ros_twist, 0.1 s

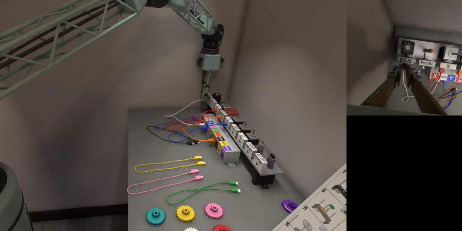R 1065 -94 109, 1 -1 -100, -72 -70 0, 15. Base. Camera -18 -588 573, 75 48 -45, 56 -82 8

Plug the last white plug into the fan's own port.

twist: {linear: {x: 0.024, y: -0.023, z: -0.007}, angular: {x: 0.00, y: 0.00, z: 0.00}}
gripper: {position: 0.000}
cmd_vel: {linear: {x: 0.000, y: 0.000}, angular: {z: 0.00}}
